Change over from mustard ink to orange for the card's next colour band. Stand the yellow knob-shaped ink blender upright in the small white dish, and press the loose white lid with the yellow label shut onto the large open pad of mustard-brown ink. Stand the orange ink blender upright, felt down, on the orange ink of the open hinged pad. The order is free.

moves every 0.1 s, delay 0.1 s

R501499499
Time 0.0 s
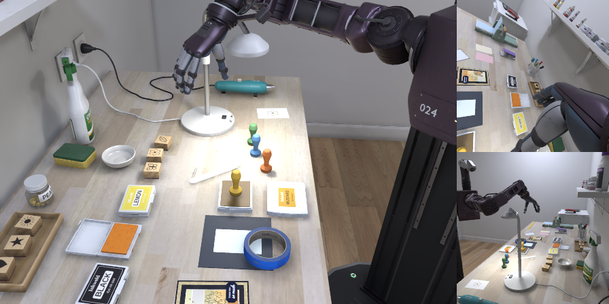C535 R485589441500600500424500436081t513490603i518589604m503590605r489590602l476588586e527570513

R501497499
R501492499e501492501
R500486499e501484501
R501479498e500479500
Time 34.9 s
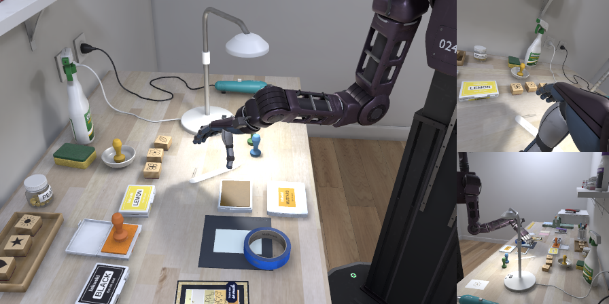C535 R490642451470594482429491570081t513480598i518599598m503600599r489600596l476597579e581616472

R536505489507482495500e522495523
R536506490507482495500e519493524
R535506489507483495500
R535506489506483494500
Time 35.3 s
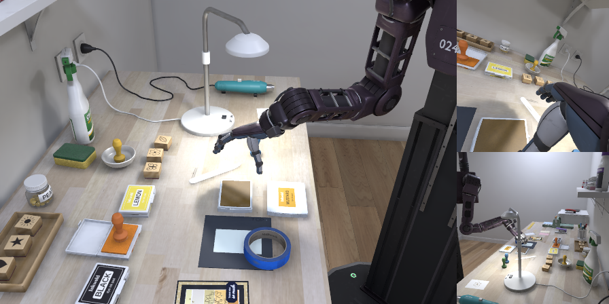C535 R505645447480597485414490550081t513479598i518599598m503600599r489600596l476597579e590614480

R535506489507483494500
R535506489507483495500
R533505490507483495500
R527505491507483495500
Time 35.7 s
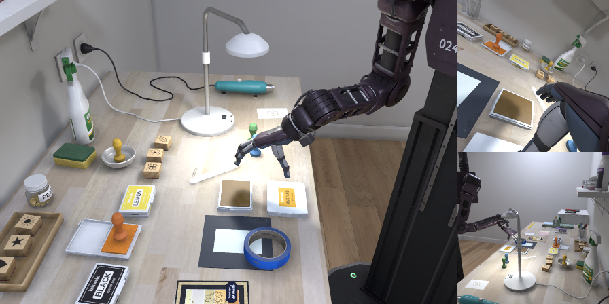C535 R519647443491599491404493527081t513479598i518599598m503600599r489600596l476597579e596611486

R522505493506484495500e498493517
R520508493505488496500e501495512
R520510493503493497500e507496506
R516513494501497499500
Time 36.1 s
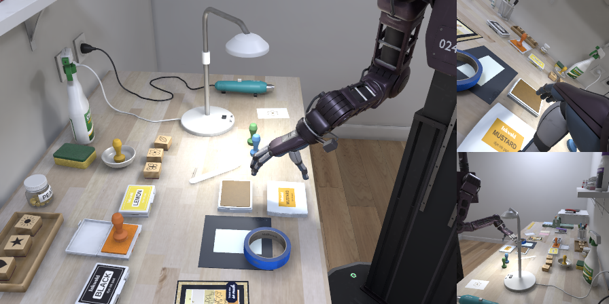C535 R529651440497600497400497509081t513479598i518599598m503600599r489600596l476597579e598609491

R511514496
R505510498
R501504499
hold
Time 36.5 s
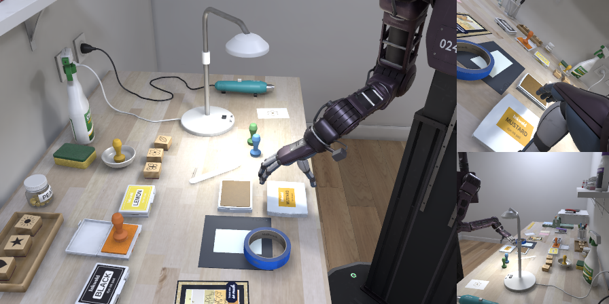C535 R531654440497600497400497509081t513479598i518599598m503600599r489600596l476597579e600608491

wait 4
R499500498
hold
R499501499
hold
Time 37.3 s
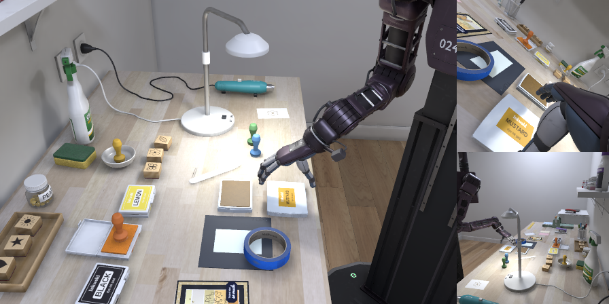C535 R531654440497600497400497509081t513479598i518599598m503600599r489600596l476597579e600608490

hold
hold
R500508499
R500516499e493500504
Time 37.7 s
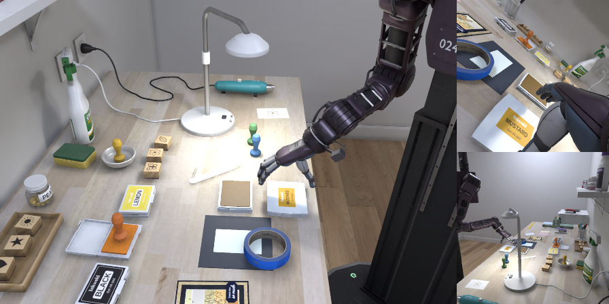C535 R530655440497600497400497509081t513479598i518599598m503600599r489600596l476597579e600608490

R501521499e488500507
R500522499e490500505
R500519499
R500514499
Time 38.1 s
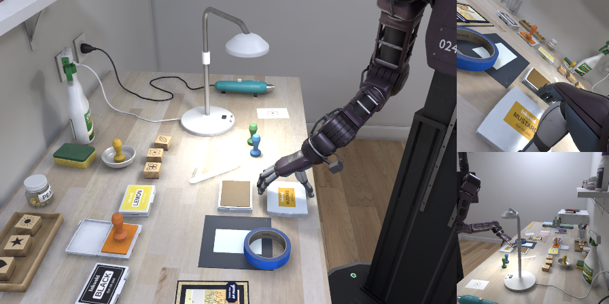C535 R530664440497600497400497509081t513479598i518599598m503600599r489600596l476597579e597609492

R501507499
hold
hold
Rt493501500i500498502m500498502
Rt493506503i501494503m500494502
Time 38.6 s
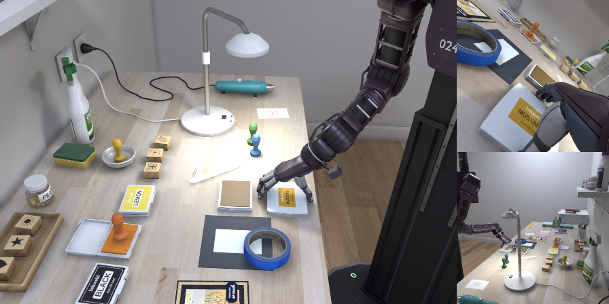C535 R530665440497600497400497509081t510480598i518598599m503599600r489600596l476597579e597609491

Rt495510504
Rt497508503i501494503m500494502
Rt498509502i500494502m500494501
Rt498506501i500494502m500494501
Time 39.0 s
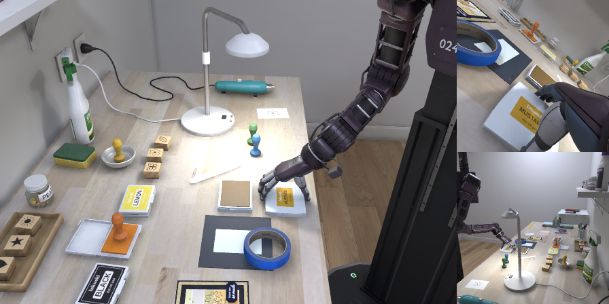C535 R531665440497600497400497509081t505487601i519593602m503593602r489600596l476597579e597609491

Rt497504500m500494501
Rt496502500m500494501
Rt497502500m499494501
Rt499503501
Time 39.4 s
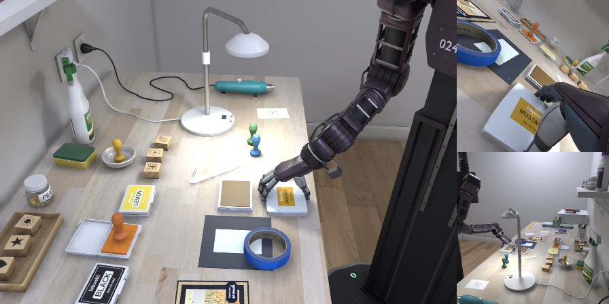C535 R530665440497600497400497509081t502486600i519590603m503590602r489600596l476597579e597609491

Rt500505502i499499501
Rt501505502m500496501
hold
R500495499
R500486499
R491478500501500500500
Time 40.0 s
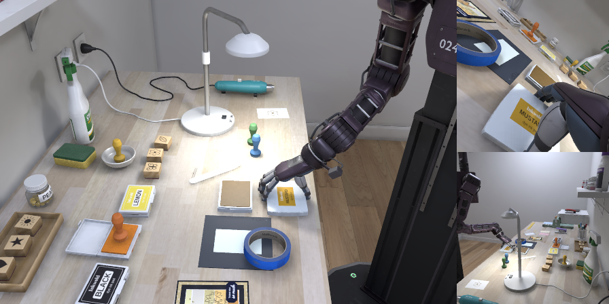C535 R530663440497600497400497509081t502486600i518590603m503590603r489600596l476597579e597609492

R476474500501500501500
R461478500502501503500
R450488501502501504500
R449498501502501504500e461505493
